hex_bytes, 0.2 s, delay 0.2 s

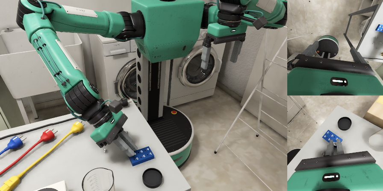R -36 471 400, 62 74 -24, -35 0 -94, 11. L 246 280 602, 0 100 0, -92 0 -40, 110. Camera 507, 0 57 82, 100 0 0

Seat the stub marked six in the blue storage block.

7E67FB811800800800FFF800800800800800800000
